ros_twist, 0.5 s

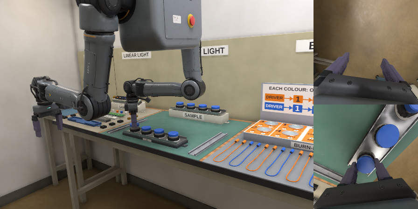R 371 -226 63, 0 0 -100, -64 76 0, 51. L 500 199 132, 0 0 -100, 0 100 0, 94. Base. Camera -520 766 450, 58 -79 -21, -81 -58 -6

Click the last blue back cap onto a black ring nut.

right_twist: {linear: {x: 0.000, y: 0.002, z: -0.035}, angular: {x: 0.00, y: 0.00, z: 0.00}}
right_gripper: {position: 0.039}
left_twist: {linear: {x: 0.000, y: 0.000, z: 0.000}, angular: {x: 0.00, y: 0.00, z: 0.00}}
left_gripper: {position: 0.094}
cmd_vel: {linear: {x: 0.000, y: 0.000}, angular: {z: 0.000}}
